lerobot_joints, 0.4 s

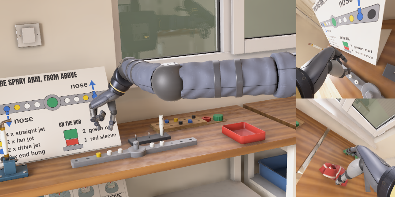R joints 87 40 -62 108 -118 98 -122, 559 -155 1052, 0 0 -100, 100 0 0, 96, tips 15 -12 123, 21 106 124, 4 106 125, -13 107 122, -28 104 102. L joints 82 79 -84 72 55 -71 67, 509 695 900, -1 0 -100, -38 -92 0, 12, tips 16 -28 125, 15 -66 125, 6 -44 74, -10 -40 66, -21 -39 60. Torso joints 615. Base. Camera -806 760 1314, 96 -16 -24, -18 -98 -6
{"right_j1.pos": 87.4, "right_j2.pos": 40.0, "right_j3.pos": -62.4, "right_j4.pos": 107.8, "right_j5.pos": -118.1, "right_j6.pos": 98.3, "right_j7.pos": -121.6, "right_grip.pos": 100, "right_thumb_x.pos": 15.0, "right_thumb_y.pos": -12.0, "right_thumb_z.pos": 123.1, "right_index_x.pos": 21.1, "right_index_y.pos": 105.6, "right_index_z.pos": 124.2, "right_middle_x.pos": 4.0, "right_middle_y.pos": 106.3, "right_middle_z.pos": 125.3, "right_ring_x.pos": -12.5, "right_ring_y.pos": 106.7, "right_ring_z.pos": 121.6, "right_little_x.pos": -28.1, "right_little_y.pos": 104.4, "right_little_z.pos": 102.2, "left_j1.pos": 82.4, "left_j2.pos": 79.0, "left_j3.pos": -84.2, "left_j4.pos": 71.8, "left_j5.pos": 55.5, "left_j6.pos": -71.3, "left_j7.pos": 66.5, "left_grip.pos": 12, "left_thumb_x.pos": 15.7, "left_thumb_y.pos": -27.9, "left_thumb_z.pos": 125.0, "left_index_x.pos": 15.3, "left_index_y.pos": -65.7, "left_index_z.pos": 125.3, "left_middle_x.pos": 6.4, "left_middle_y.pos": -43.7, "left_middle_z.pos": 74.0, "left_ring_x.pos": -9.7, "left_ring_y.pos": -40.2, "left_ring_z.pos": 65.9, "left_little_x.pos": -21.1, "left_little_y.pos": -38.9, "left_little_z.pos": 59.6, "t1.pos": 615.1, "forward.pos": 0.0, "left.pos": 0.0, "turn_left.pos": 0.0}

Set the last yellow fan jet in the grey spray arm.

{"right_j1.pos": 87.5, "right_j2.pos": 39.8, "right_j3.pos": -62.5, "right_j4.pos": 107.6, "right_j5.pos": -118.1, "right_j6.pos": 98.3, "right_j7.pos": -121.6, "right_grip.pos": 100, "right_thumb_x.pos": 14.9, "right_thumb_y.pos": -12.0, "right_thumb_z.pos": 123.1, "right_index_x.pos": 21.1, "right_index_y.pos": 105.6, "right_index_z.pos": 124.3, "right_middle_x.pos": 3.9, "right_middle_y.pos": 106.3, "right_middle_z.pos": 125.3, "right_ring_x.pos": -12.6, "right_ring_y.pos": 106.7, "right_ring_z.pos": 121.6, "right_little_x.pos": -28.2, "right_little_y.pos": 104.3, "right_little_z.pos": 102.2, "left_j1.pos": 87.0, "left_j2.pos": 69.3, "left_j3.pos": -88.4, "left_j4.pos": 72.4, "left_j5.pos": 54.5, "left_j6.pos": -75.5, "left_j7.pos": 71.8, "left_grip.pos": 12, "left_thumb_x.pos": 15.6, "left_thumb_y.pos": -27.8, "left_thumb_z.pos": 124.2, "left_index_x.pos": 15.2, "left_index_y.pos": -65.4, "left_index_z.pos": 125.2, "left_middle_x.pos": 6.3, "left_middle_y.pos": -43.8, "left_middle_z.pos": 74.2, "left_ring_x.pos": -9.8, "left_ring_y.pos": -40.3, "left_ring_z.pos": 65.5, "left_little_x.pos": -21.6, "left_little_y.pos": -38.9, "left_little_z.pos": 59.1, "t1.pos": 614.8, "forward.pos": 0.2, "left.pos": 0.0, "turn_left.pos": 0.0}
